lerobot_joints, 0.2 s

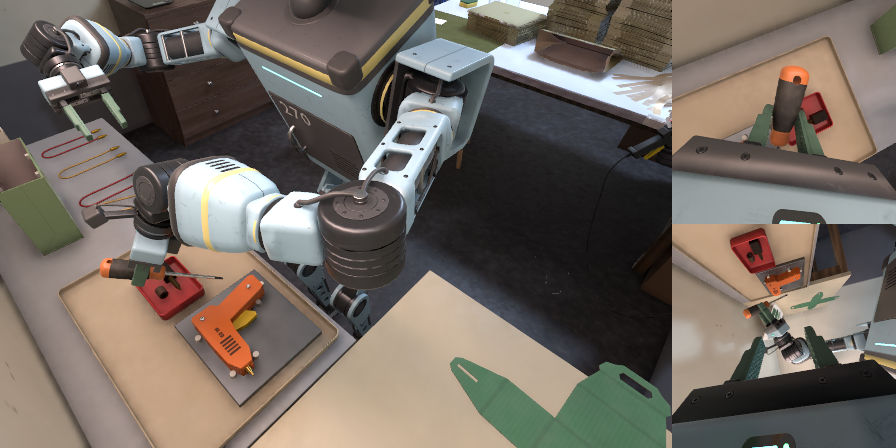R joints 69 63 -28 110 -55 75 -50, 446 -231 299, 2 87 -49, -100 3 0, 56. L joints 118 26 -99 104 -109 61 48, 544 21 164, 38 -29 -88, -59 -81 1, 31. Torso joints 425. Base. Camera 606 555 712, -50 -49 -71, -70 71 1
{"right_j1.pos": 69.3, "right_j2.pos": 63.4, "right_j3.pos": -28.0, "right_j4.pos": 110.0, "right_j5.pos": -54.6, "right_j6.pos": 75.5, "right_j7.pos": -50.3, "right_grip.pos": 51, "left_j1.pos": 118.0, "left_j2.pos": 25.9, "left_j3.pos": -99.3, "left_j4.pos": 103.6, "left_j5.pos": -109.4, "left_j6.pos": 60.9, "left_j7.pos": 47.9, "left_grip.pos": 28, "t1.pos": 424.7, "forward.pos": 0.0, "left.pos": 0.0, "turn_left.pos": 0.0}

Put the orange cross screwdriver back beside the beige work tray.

{"right_j1.pos": 69.4, "right_j2.pos": 63.4, "right_j3.pos": -27.9, "right_j4.pos": 109.9, "right_j5.pos": -54.4, "right_j6.pos": 75.8, "right_j7.pos": -50.4, "right_grip.pos": 51, "left_j1.pos": 118.1, "left_j2.pos": 22.1, "left_j3.pos": -101.5, "left_j4.pos": 99.6, "left_j5.pos": -112.1, "left_j6.pos": 68.0, "left_j7.pos": 67.1, "left_grip.pos": 0, "t1.pos": 423.7, "forward.pos": -0.1, "left.pos": -0.1, "turn_left.pos": 0.0}
